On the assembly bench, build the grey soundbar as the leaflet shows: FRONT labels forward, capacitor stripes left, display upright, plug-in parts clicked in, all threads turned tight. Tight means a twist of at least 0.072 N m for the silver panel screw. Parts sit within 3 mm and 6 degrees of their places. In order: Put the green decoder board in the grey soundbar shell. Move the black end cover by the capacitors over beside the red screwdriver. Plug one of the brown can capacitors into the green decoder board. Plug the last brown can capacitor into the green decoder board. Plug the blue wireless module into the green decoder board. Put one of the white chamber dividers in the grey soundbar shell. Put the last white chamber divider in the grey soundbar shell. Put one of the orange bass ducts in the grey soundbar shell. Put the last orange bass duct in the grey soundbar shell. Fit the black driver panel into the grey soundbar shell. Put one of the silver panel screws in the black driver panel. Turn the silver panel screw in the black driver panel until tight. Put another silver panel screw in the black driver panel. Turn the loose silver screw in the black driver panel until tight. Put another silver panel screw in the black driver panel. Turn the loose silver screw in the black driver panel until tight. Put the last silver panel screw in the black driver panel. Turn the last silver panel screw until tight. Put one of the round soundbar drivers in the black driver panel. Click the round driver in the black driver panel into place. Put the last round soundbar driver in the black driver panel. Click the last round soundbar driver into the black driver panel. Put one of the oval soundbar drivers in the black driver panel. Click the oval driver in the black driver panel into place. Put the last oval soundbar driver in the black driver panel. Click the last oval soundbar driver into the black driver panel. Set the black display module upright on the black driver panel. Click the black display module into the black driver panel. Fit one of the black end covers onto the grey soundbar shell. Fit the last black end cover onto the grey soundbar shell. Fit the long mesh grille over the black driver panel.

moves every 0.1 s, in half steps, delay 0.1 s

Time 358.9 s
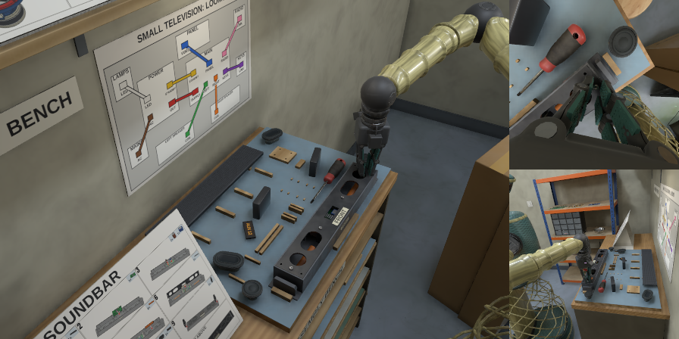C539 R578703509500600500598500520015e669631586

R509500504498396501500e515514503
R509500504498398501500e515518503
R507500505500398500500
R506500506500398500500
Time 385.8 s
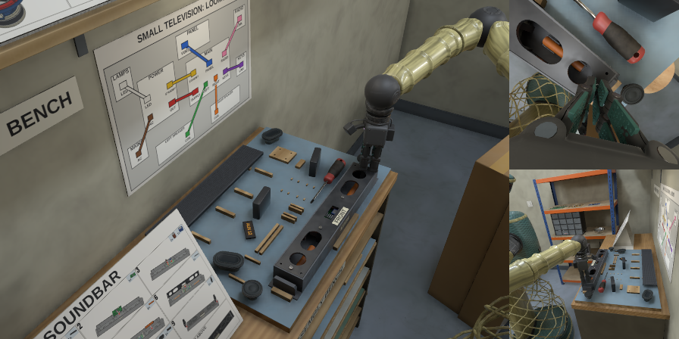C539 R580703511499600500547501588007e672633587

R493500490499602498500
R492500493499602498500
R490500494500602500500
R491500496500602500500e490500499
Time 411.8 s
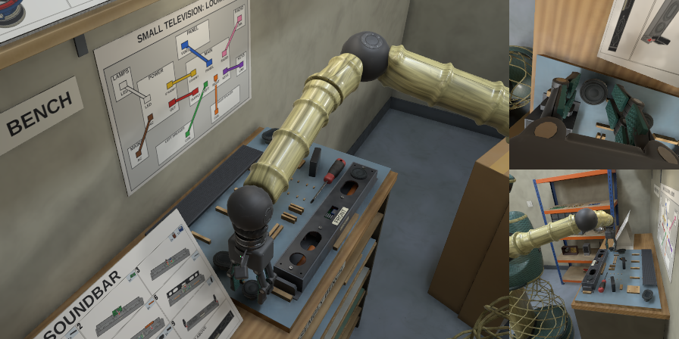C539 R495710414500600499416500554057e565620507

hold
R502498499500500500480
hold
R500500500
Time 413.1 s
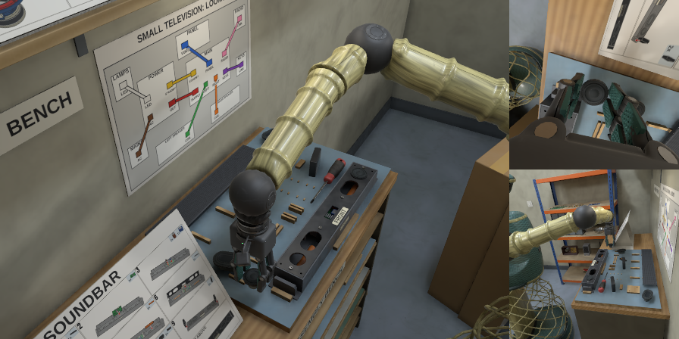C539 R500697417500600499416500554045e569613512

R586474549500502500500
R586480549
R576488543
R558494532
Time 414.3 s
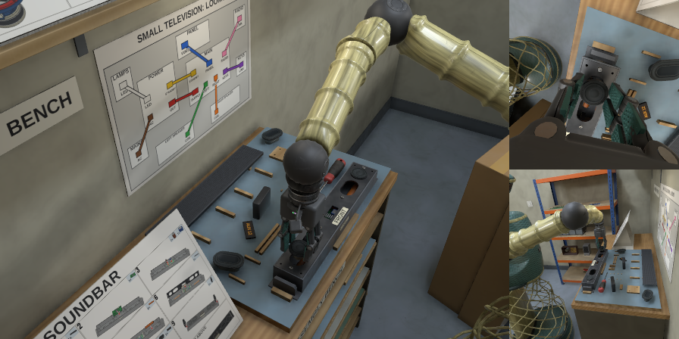C539 R522695430500600499416500555045e582607530

R500530500
R500532500
R500524500
R500518500
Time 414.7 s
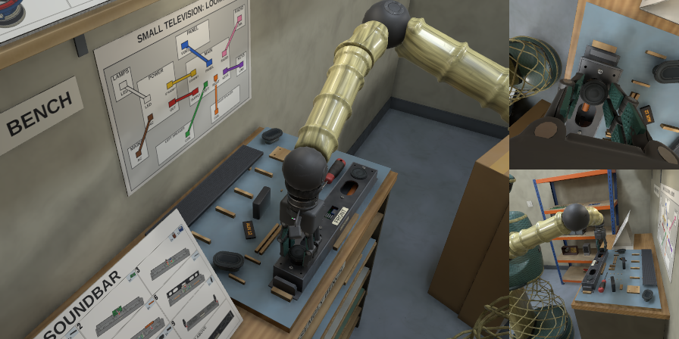C539 R522700430500600499416500555045e580610530

R500512500e496514500
R500508500
hold
R502500499
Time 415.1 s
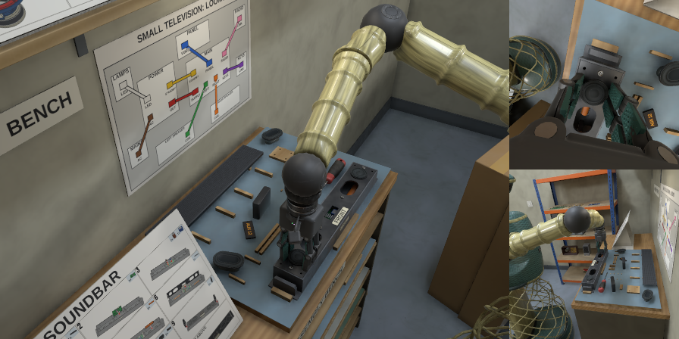C539 R522703430499600499416500555045e580612530

hold
hold
hold
R500500500500500500510
R500500500500500500508
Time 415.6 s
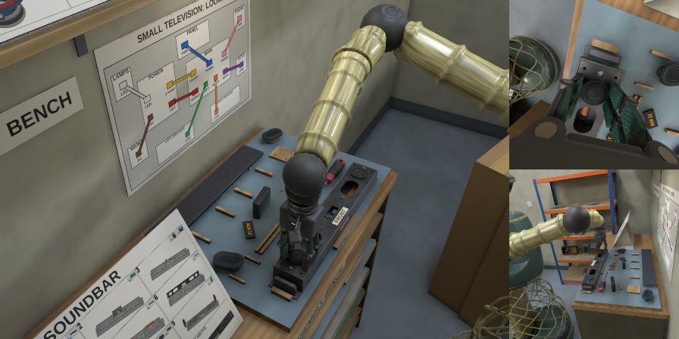C539 R522703430499600499416500555046e580612530

hold
hold
R502498499
R502490499
R500482500
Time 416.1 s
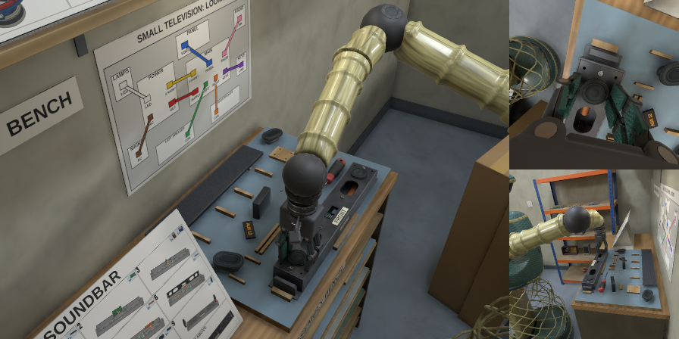C539 R522703430499600499416500555053e580611530

R499484498
R499494498500500500480
hold
R500502500
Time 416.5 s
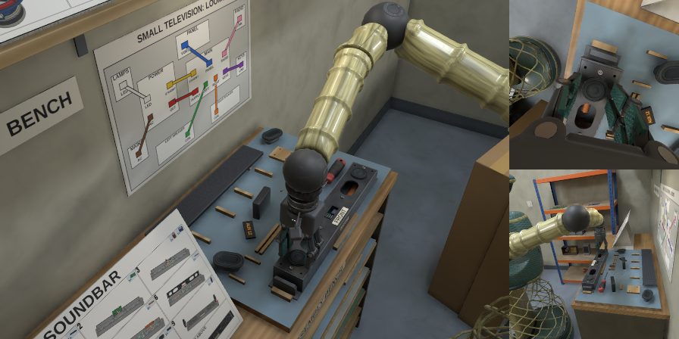C539 R522700430499600499416500555041e581610530

R502504499
R502508499
R500512500
R500514500
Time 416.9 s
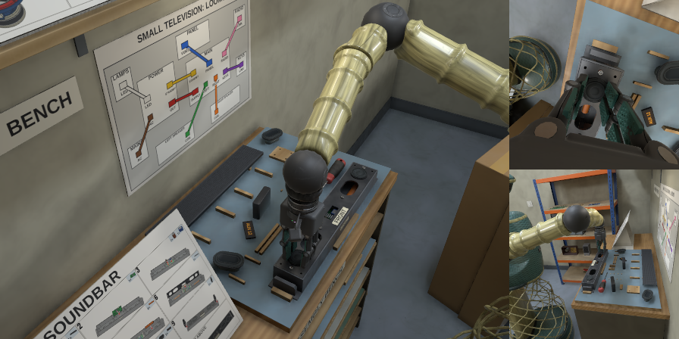C539 R522701430499600499416500555033e580611530

R500520500
R500526500
hold
R498524501501500497500
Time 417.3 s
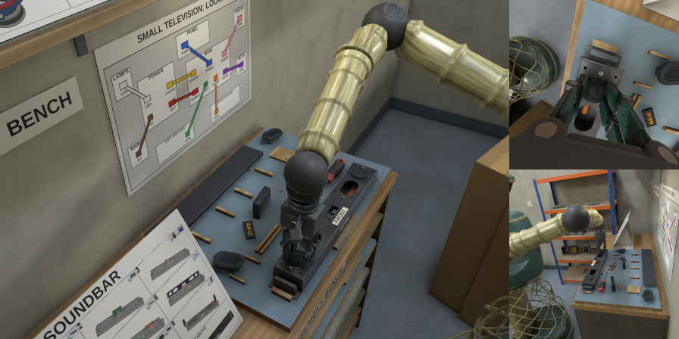C539 R522702430499600500416499555033e580611530

hold
hold
R500510500
R500498500499500498521
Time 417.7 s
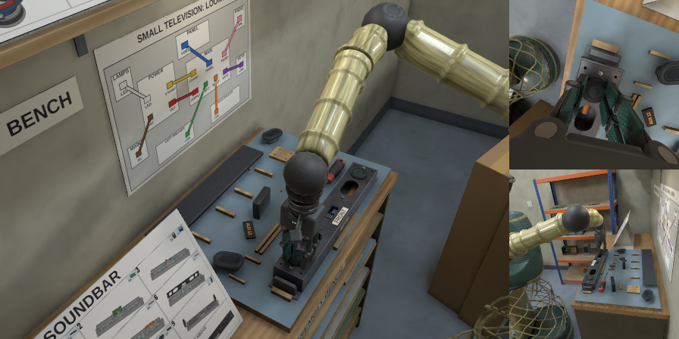C539 R522702430499600500416499555033e580611530

R500494500
hold
hold
hold
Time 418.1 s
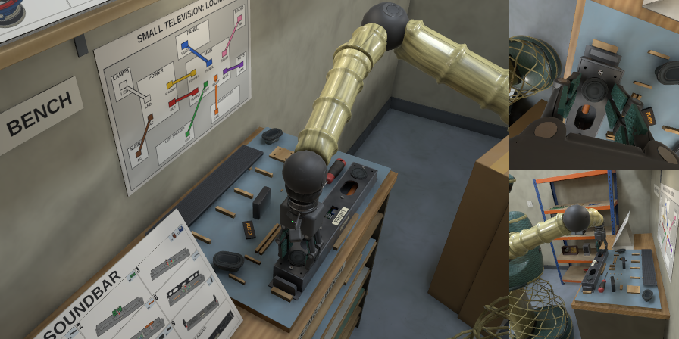C539 R522701430500600500416500555054e580610530

R500506500
R500512500
R500510500
hold
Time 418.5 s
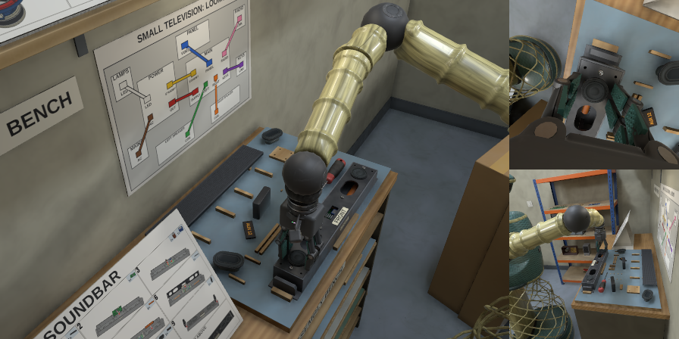C539 R522702430500600500416500555054e580611530

hold
R500500500500500500483
hold
hold
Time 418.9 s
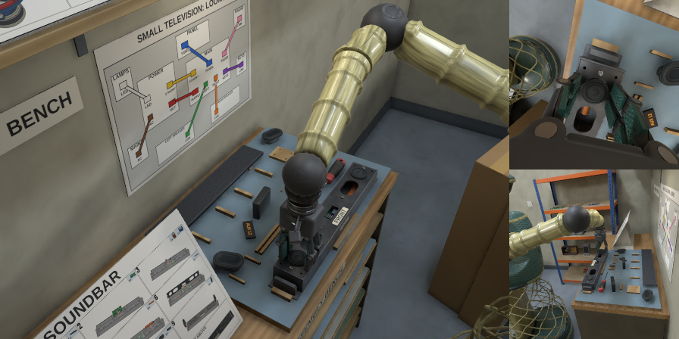C539 R522703430500600500416500555045e580611530

hold
R501498497
R501494497
R502492499500500500490
R500494500
R500496500
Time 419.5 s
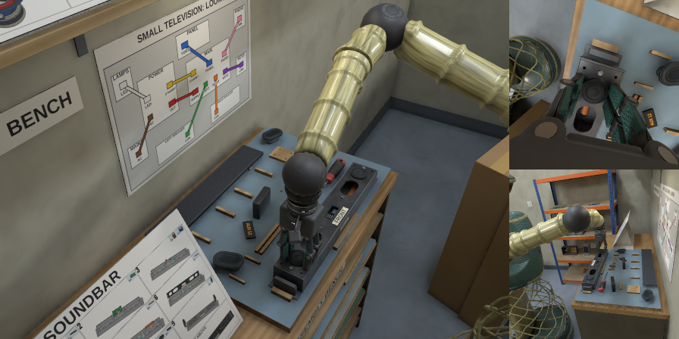C539 R522702430500600499416500555045e580611530

hold
hold
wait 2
R500502500
R500504500500502500510
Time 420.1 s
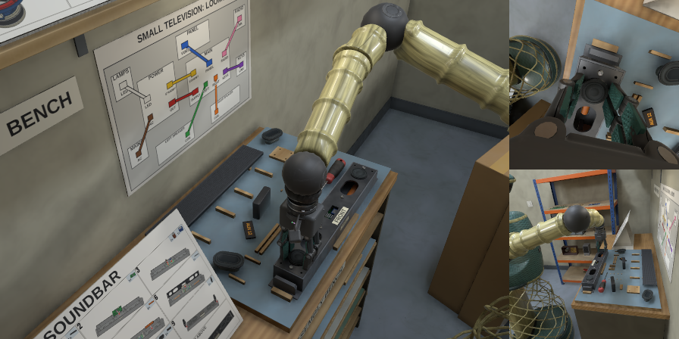C539 R522702430500600500416500555045e580611530

R502502499500500500508
R502500499500500500500
hold
R500498500
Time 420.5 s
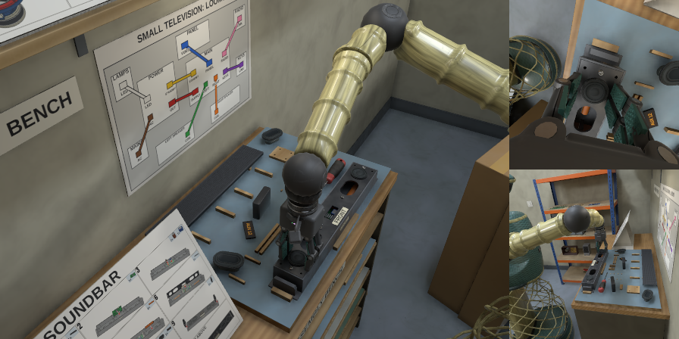C539 R522703430500600500417500555053e580611530

R499480507
R499464519
R497470549500502500500
R495488578500504500503
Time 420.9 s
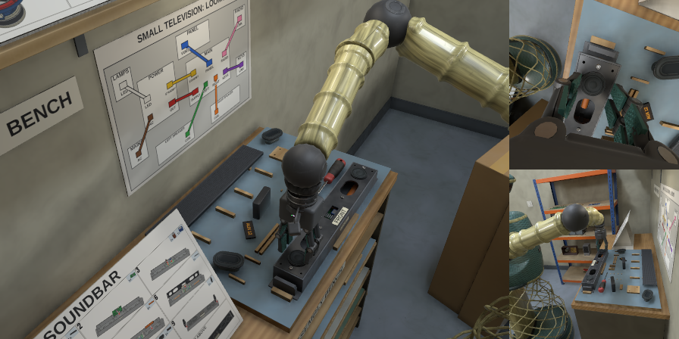C539 R522697437500600500417500556053e584609534

R492498598500504500500e549514565
R493500604500504500500
R494500606500504500500
R494500606500504500503
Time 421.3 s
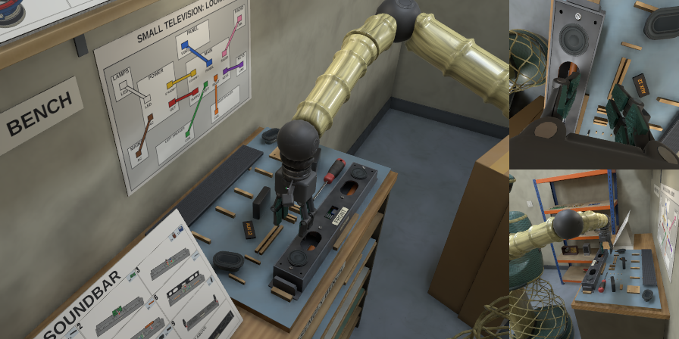C539 R520697457499600499419500558056e595612548

R492500607502506499500
R493502604
R493502604500504500500e550520546
R493502604500504500500e553522547
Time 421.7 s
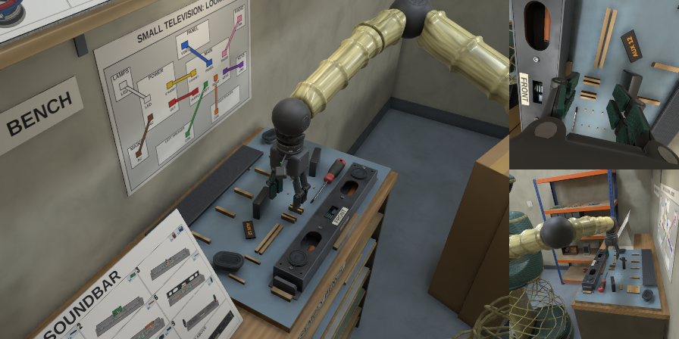C539 R519698483500600499421501561059e607615559

R494504606502506499500e549518540
R493504604502506499504
R490504603
R493502604501504502505
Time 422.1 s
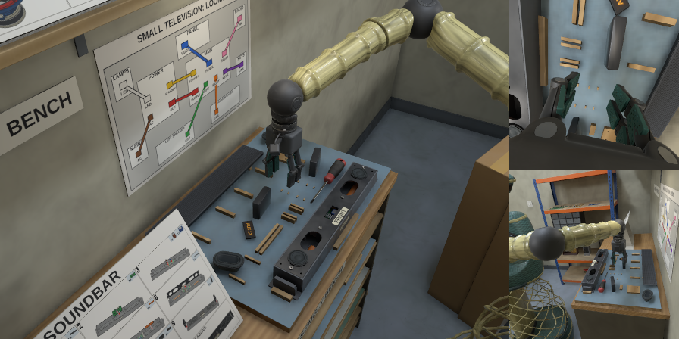C539 R517699503500600499423501563063e617619567

R494504606501504502500
R493506604503504501500
R492508602502504499500
R493506604500506500503e528518519
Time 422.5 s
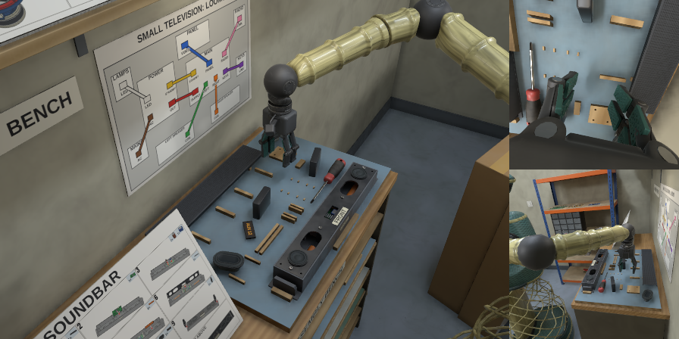C539 R516700529500600499425501566066e625621572

R493506604e528522519
R494508606503504501500
R492506602503504501500
R493506600501506502500
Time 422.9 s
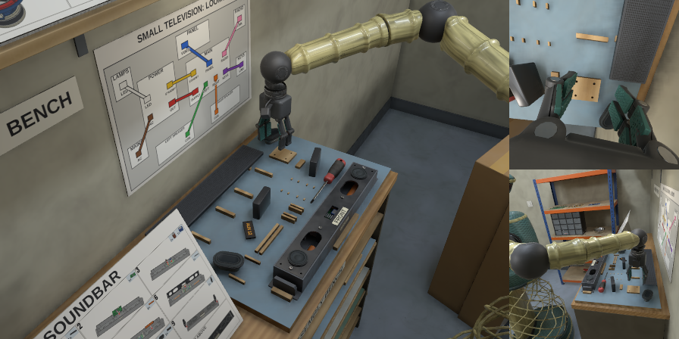C539 R514702549500600499427501568067e630625575

R493504588
R496506573502504499503
R496504548
R496500527
